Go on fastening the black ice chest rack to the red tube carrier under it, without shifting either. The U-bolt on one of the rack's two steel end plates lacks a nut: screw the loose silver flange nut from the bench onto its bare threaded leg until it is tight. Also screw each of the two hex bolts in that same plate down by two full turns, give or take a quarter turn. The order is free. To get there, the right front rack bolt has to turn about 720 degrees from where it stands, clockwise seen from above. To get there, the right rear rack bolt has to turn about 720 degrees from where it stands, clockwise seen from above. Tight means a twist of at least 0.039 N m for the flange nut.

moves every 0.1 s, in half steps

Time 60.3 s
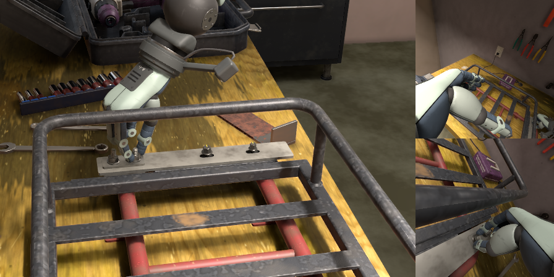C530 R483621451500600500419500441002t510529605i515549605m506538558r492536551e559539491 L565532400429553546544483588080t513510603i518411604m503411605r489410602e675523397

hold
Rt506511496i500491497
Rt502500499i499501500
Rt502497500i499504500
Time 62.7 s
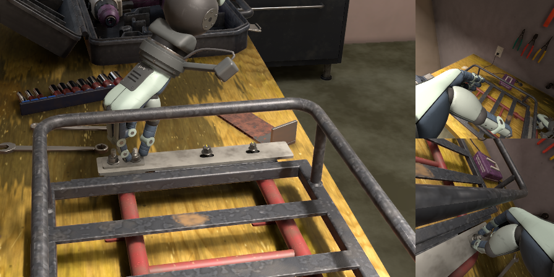C530 R483621451499600500419500441006t513527605i513552606m506538558r492536551e559539491 L565532400429553546544483588080t513510603i518411604m503411605r489410602e675523397

Rt499497499i501503499
Rt494499500i505502500
Rt490502500i509498500
Rt489505500i509495500
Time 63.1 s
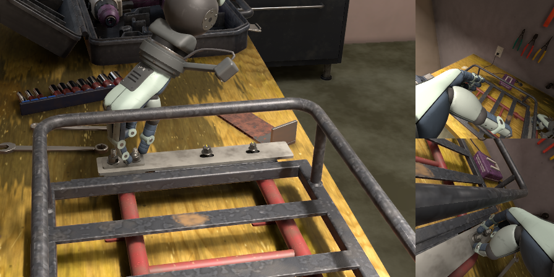C530 R483621451500600500419500441007t506526605i520553605m506538558r492536551e559539491 L565531400429553546544483588080t513510603i518411604m503411605r489410602e675523397

Rt494506500i506494500
Rt501508499i500493499
Rt507510499i496491498
Rt508510498i495490497
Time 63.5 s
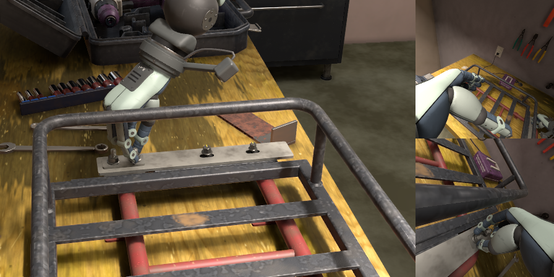C530 R483621451500600500419500441000t504533604i522546605m506538558r492536551e559539491 L565532400429553546544483588080t513510603i518411604m503411605r489410602e675523397

Rt508505499i496494498
hold
Rt508505498
Rt508507498i497493497
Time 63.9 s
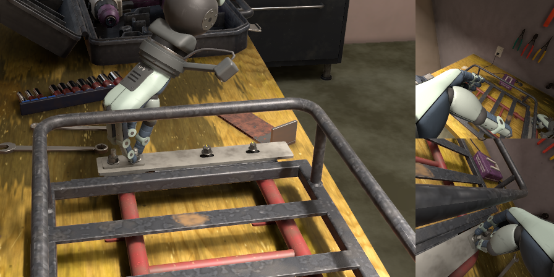C530 R483621451500600500419500441000t507531604i520547605m506538558r492536551e559539491 L565532400429553546544483588080t513510603i518411604m503411605r489410602e675523397

Rt508508498i496493497
Rt508508497
Rt508509497i497491496
hold
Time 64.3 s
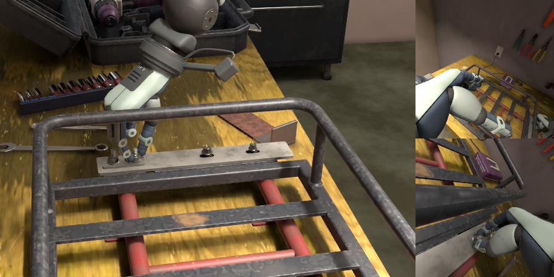C530 R483621451499600500419500441002t511529605i514550605m506538558r492536551e559539491 L565532400429553546544483588080t513510603i518411604m503411605r489410602e675523397

hold
Rt502499500i499501500
Rt501496499i499504500
Ri500504500
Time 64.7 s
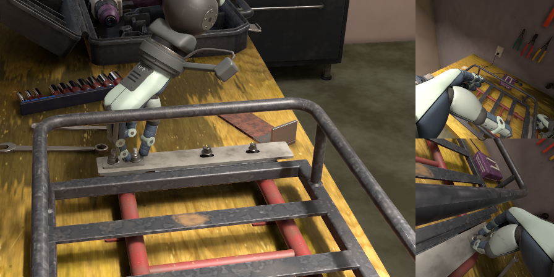C530 R483621451500600500419500441006t514526604i513552605m506538558r492536551e559539491 L565531400429553546544483588080t513510603i518411604m503411605r489410602e675523397

Rt496498500i503502500
Rt491500500i507500500
Rt489504500i510497500
Rt492506500i508495500
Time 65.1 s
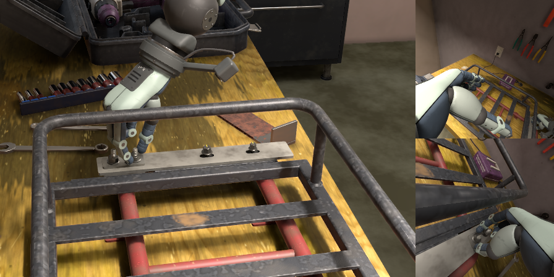C530 R483621451500600500419500441006t504527604i522552606m506538558r492536551e559539491 L565531400429553546544483588080t513510603i518411604m503411605r489410602e675523397

Rt498507500i503494499
Rt504509499i497491498
Rt508510498i495490497
R502500504t509506499i496493498
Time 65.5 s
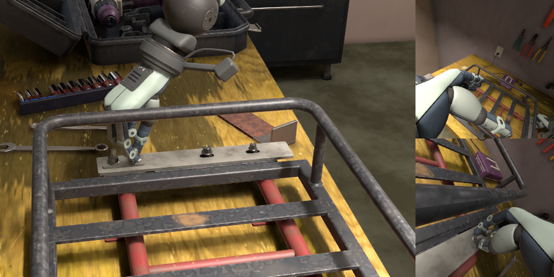C530 R483621451500600500419500441000t505533604i521546605m506538558r492536551e559539491 L565532400429553546544483588080t513510603i518411604m503411605r489410602e675523397

hold
Ri497494498
Rt508506498i497493497
R502500502i496493497
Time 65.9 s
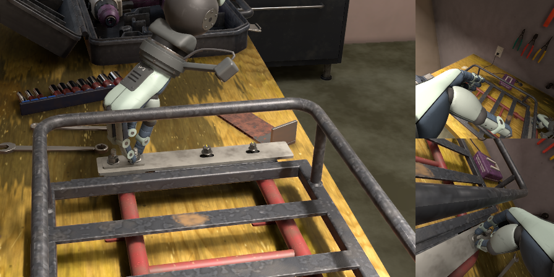C530 R483621451499600500419500441000t507531605i519548606m506538558r492536551e559539491 L565532400429553546544483588080t513510603i518411604m503411605r489410602e675523397

Rt508508497
Ri497491497
Rt508509497i498491497
hold
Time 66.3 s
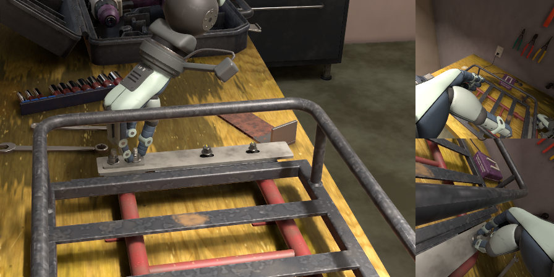C530 R483621451499600500419500441002t511529605i515550606m506538558r492536551e559539491 L565532400429553546544483588080t513510603i518411604m503411605r489410602e675523397

Rt503499499i498500499
Rt502497499i499503499
Rt501496499i499504499
Rt498497500i501503500
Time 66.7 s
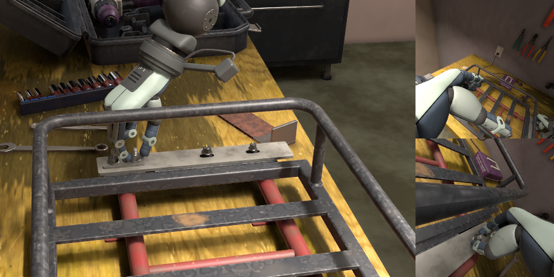C530 R483621451500600500419500441008t514525604i513553605m506538558r492536551e559539491 L565532400429553546544483588080t513510603i518411604m503411605r489410602e675523397

Rt493499500i505501500
Rt489503500i509497500
Rt490505500i510495500
Rt495506500i505494500
